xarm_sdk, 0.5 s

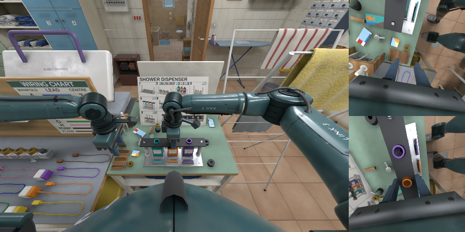R 410 3 128, 0 0 -100, -100 0 0, 43. L 358 219 159, -1 1 -100, -100 0 1, 39. Base. Head 0 44. Camera 111 0 567, 73 0 -69, 0 -100 0
right.set_servo_cartesian([410.4, 3.3, 128.4, 179.9, 0.2, -89.8])
right.set_gripper_position(332)
left.set_servo_cartesian([358.0, 218.8, 159.2, 179.6, 0.4, -89.9])
left.set_gripper_position(302)
base.move(0.0, 0.0, 0.0)
head.move(-0.1, 43.6)

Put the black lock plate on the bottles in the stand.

right.set_servo_cartesian([410.9, 4.3, 116.1, 179.9, 0.2, -89.8])
right.set_gripper_position(255)
left.set_servo_cartesian([359.0, 208.5, 73.0, 179.8, 0.4, -89.9])
base.move(-0.2, -0.1, 0.0)
